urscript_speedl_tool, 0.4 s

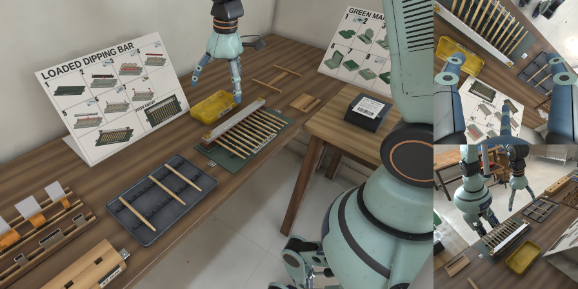R 25 403 689, 0 100 0, -55 0 -84, 142, tips 0 -82 147, 71 41 147, -71 41 147. Base. Camera 634, 1 68 73, 100 -2 0

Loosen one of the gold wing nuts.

speedl(in_tool([0.003, 0.001, 0.054, 0.00, 0.00, 0.00]), a=5)
rq_move(0)
set_thumb([0.000, 0.000, 0.000])
set_index([0.000, 0.000, 0.000])
set_middle([0.000, 0.000, 0.000])
set_base([0.001, 0.001, 0.000])
